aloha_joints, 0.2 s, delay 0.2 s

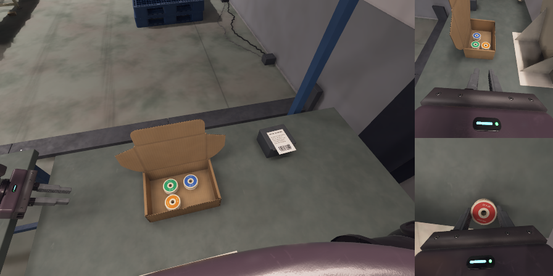R joints 19 99 -115 83 17 17 78, 67 -632 41, 17 4 -98, 21 -98 0, 57. L joints 65 80 -87 90 -59 45 13, 417 319 220, 0 -77 -64, -100 0 0, 21. Torso joints 842. Base. Head -13 53. Camera 125 -19 764, 58 -13 -80, -22 -97 0
[1.138, 1.391, -1.514, 1.562, -1.025, 0.787, 0.227, 0.19, 0.328, 1.728, -2.011, 1.450, 0.291, 0.305, 1.369, 0.52, 0.842, 0.000, 0.000, 0.000, -0.226, 0.926]

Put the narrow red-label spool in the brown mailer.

[1.138, 1.390, -1.514, 1.562, -1.025, 0.786, 0.228, 0.19, 0.348, 1.912, -1.772, 1.753, 0.014, 0.187, 1.307, 0.46, 0.842, 0.000, 0.000, 0.000, -0.226, 0.926]
